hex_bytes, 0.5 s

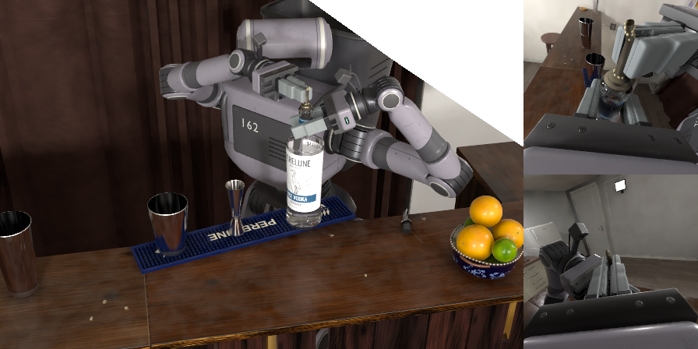R 83 701 1453, 62 1 -79, -79 1 -62, 8. L 70 778 1446, -94 35 -5, -6 -1 100, 34. Camera 1061, 0 53 85, 100 1 0

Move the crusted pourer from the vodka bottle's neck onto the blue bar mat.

8077F5803800800800FFF800800800800800800BFC
